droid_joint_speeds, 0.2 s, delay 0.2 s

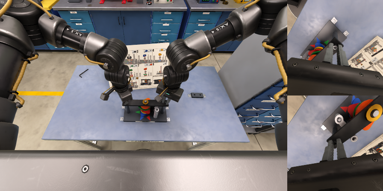R joints 108 12 -123 123 -56 0 -135, 412 -117 1010, 0 0 -100, 49 87 0, 11. L joints 102 12 -113 120 -67 0 136, 415 99 1010, 0 0 -100, 86 51 0, 12. Torso joints 841. Base. Head 0 57. Camera 120 0 1523, 54 0 -84, 0 -100 0

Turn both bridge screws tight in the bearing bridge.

[-0.07, 0.05, 0.11, -0.02, -0.12, 0.03, 1.96, 1.00, 0.09, -0.04, -0.13, 0.03, 0.15, 0.01, -1.96, 1.00, -0.001, 0.000, 0.000, 0.00, 0.00, 0.00]
